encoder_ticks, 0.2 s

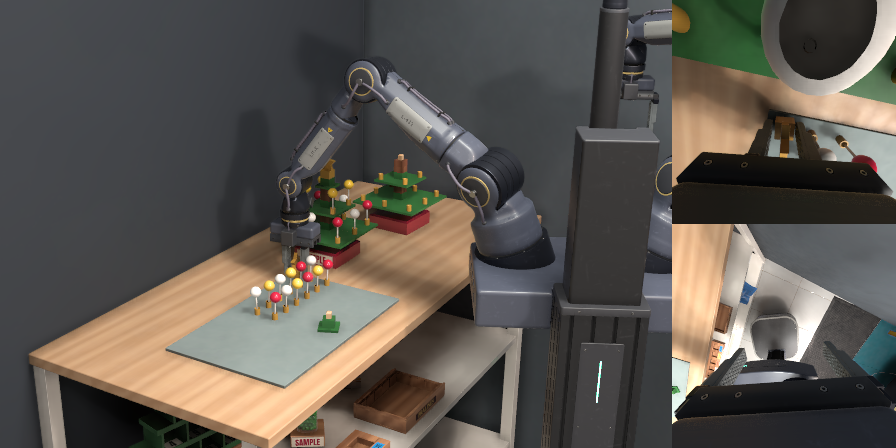R joints -24 9 5 104 -18 79 35, 358 -118 360, 0 0 -100, 0 -100 0, 110. L joints 53 42 -20 86 9 36 -92, 253 633 24, 0 0 -100, -34 -94 0, 33. Torso joints 573. Base. Camera -1916 367 962, 93 7 -35, 8 -100 0
1770,2147,2109,3226,1838,2944,2448,110,2649,2522,1818,3021,2152,2461,1000,33,573,0,0,2048

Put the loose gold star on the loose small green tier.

1770,2147,2109,3226,1838,2944,2448,110,2649,2522,1818,3021,2152,2461,1001,0,573,0,0,2048
